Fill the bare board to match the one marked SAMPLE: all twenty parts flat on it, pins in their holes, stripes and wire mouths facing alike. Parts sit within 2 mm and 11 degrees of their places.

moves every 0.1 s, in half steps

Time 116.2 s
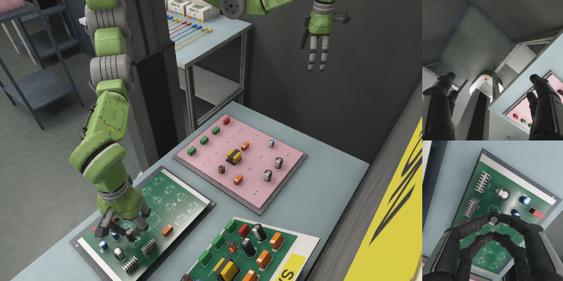C545 R446655333500600500401500516014t518487646i518518646m482504645r482495645e432596408 L581621470500600500495500400126t518574647i518426647m482426647r482574647e518586505

R499518501t500532479i500455470m500459465
hold
hold
hold
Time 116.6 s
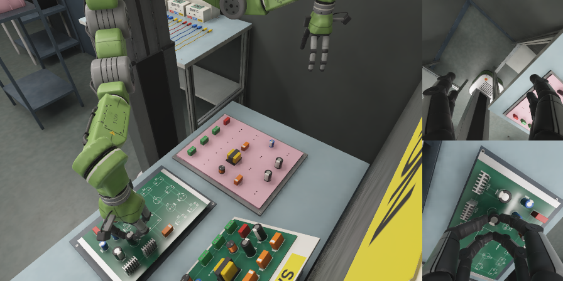C545 R446657332500600500401500516014t518488645i518518646m482504645r482495645e432597409 L581621470500600500495500400126t518574647i518426647m482426647r482574647e518586505

hold
hold
R500498503
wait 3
R501498501500498500500
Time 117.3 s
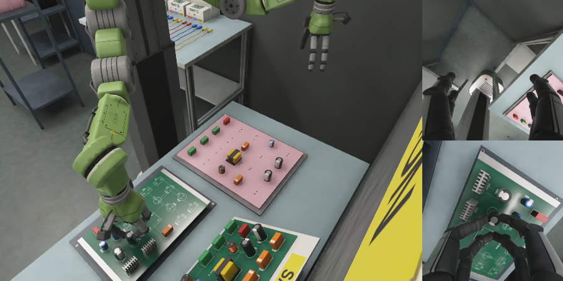C545 R446657333500600500401500516014t518488645i518518646m482504645r482495645e432597409 L581621470500600500495500400126t518574647i518426647m482426647r482574647e518586505

R504500502500496500500
R504504502500496500500
R501508501
R500508503
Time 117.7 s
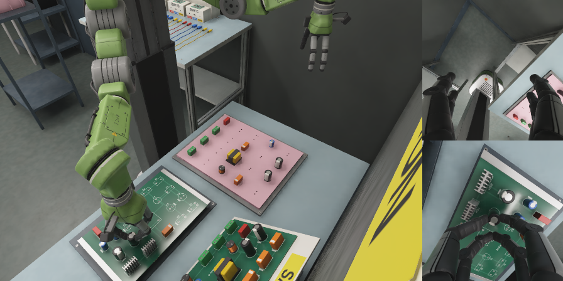C545 R447658332500600500401500514014t518488645i518518646m482504645r482495645e433597409 L581621470500600500495500400126t518574647i518426647m482426647r482574647e518586505

R498508504
R498508504
hold
hold
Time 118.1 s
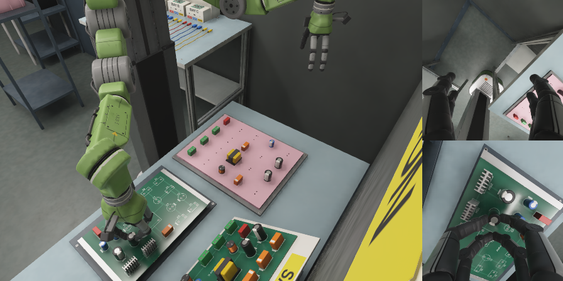C545 R447659332500600499401500514014t518488645i518518646m482504645r482495645e433597409 L581621471500600500495500400126t518574647i518426647m482426647r482574647e518586505

hold
R498496504
R498488504
R499488501
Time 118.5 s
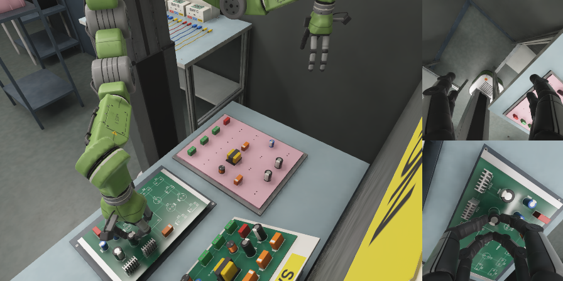C545 R447657333500600500401500514014t518488645i518518646m482504645r482495645e433597409 L581621470500600500495500400126t518574647i518426647m482426647r482574647e518586505

R499492501
hold
hold
hold
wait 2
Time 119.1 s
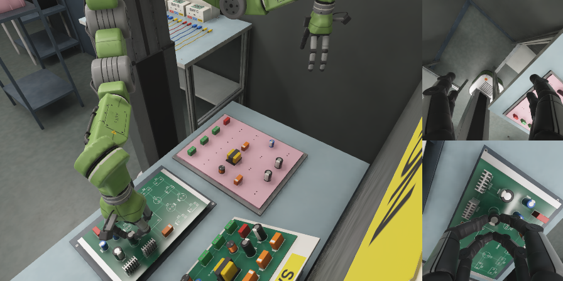C545 R447657333500600500401500514014t518488645i518518646m482504645r482495645e433597409 L581621470500600500495500400126t518574647i518426647m482426647r482574647e518586505

R499502501
R499504501500502500500
R500506503
R500508503
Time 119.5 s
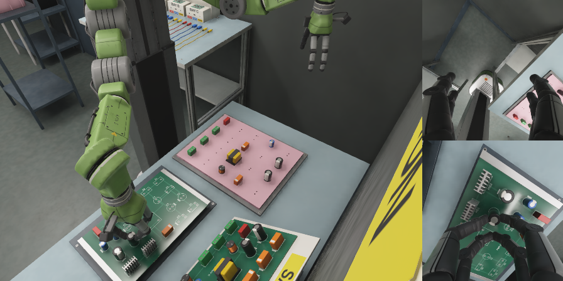C545 R447658333500600500401500515014t518488645i518518646m482504645r482495645e433597409 L581621470500600500495500400126t518574647i518426647m482426647r482574647e518586505

R500510503
Rt501531481i499454471
hold
R499498501
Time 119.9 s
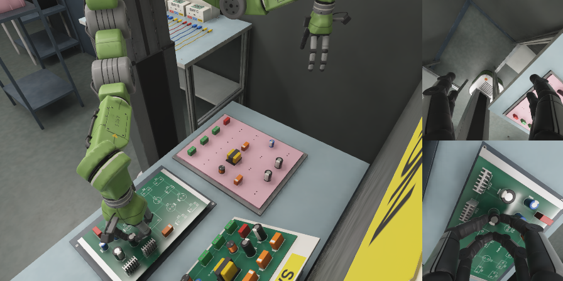C545 R447660333500600500401500515014t519488645i518518646m482504645r482495645e433597409 L581621470500600500495500400126t518574647i518426647m482426647r482574647e518586505

Rt500531480i499454470
hold
Rt500517492i499474489m500476486r500524486
Rt501500500i500499500m500499500r500501500
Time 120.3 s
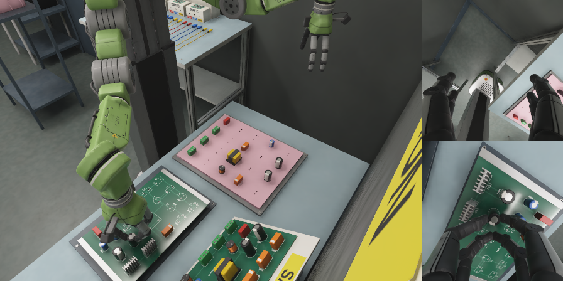C545 R447660333500600500401500515015t519488645i518519646m482505646r482495645e433597409 L581621470500600500495500400126t518574647i518426647m482426647r482574647e518586505

Rt500499500i500501500m500501500r500499500
Rt500499500i500501500m500501500r500499500
R500500503t500499499i500501499m500501499r500499499
Rt500498499i500501499m500502499r500498499
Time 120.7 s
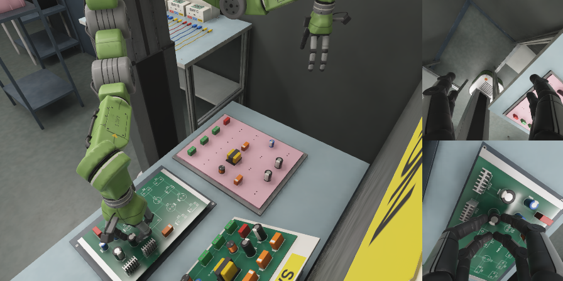C545 R447660333500600500401500515020t519485645i518521646m482507646r482493646e433597409 L581621470500600500495500400126t518574647i518426647m482426647r482574647e518586505

Rt500491500i500507500m500511500r500489500
Rt500490501m500514501r500486501
Rt500494502i500504501
Rt500499501i500499500
